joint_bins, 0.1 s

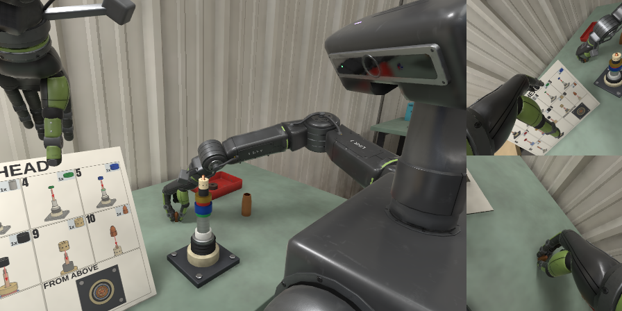R joints 105 26 -110 89 -106 51 -128, 583 -50 17, 0 0 -100, 93 36 0, 5, tips 15 37 124, 25 55 126, 6 58 125, -10 40 63, -21 40 57. L joints -22 124 64 101 116 -80 24, 411 245 318, 2 0 -100, -94 34 -1, 96, tips 15 12 123, 21 -106 124, 4 -106 125, -13 -107 122, -28 -104 102. Torso joints 225. Base. Camera -25 335 429, 68 -67 -30, -70 -72 3

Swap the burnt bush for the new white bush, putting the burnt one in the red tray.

129 128 129 128 130 129 127 0 128 128 128 128 128 128 128 128 128 128 128 128 128 128 127 128 128 128 128 128 128 128 255 128 128 128 128 128 128 128 128 128 128 128 128 128 128 128 128 128 128 128
